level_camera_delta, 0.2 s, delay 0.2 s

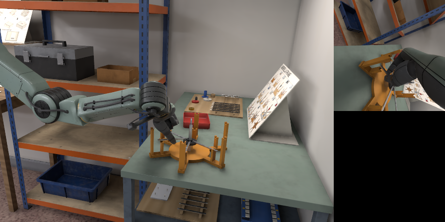R 30 401 890, 44 87 20, -20 -12 97, 0, tips 20 46 148, 22 66 150, 8 54 76, -13 51 68. Base. Camera 470, 1 32 95, 100 -3 0

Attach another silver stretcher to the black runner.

R500503500t502512496i502487495m500500501r500499501 B500500500
